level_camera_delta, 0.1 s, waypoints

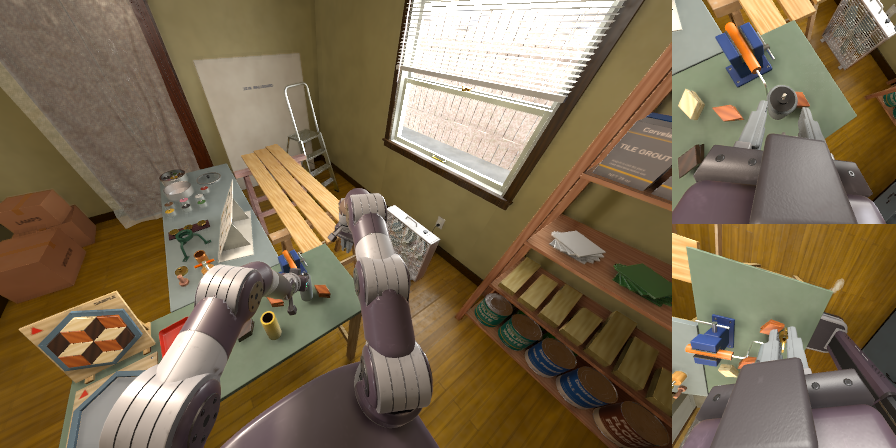R 45 720 631, 0 100 1, 85 0 -53, 13. L -137 750 499, 10 76 64, 99 0 -15, 46. Base. Camera 1810, 0 68 74, 100 0 0

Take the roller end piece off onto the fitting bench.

R500501501500500501488 L502510523501500501497 B500500500
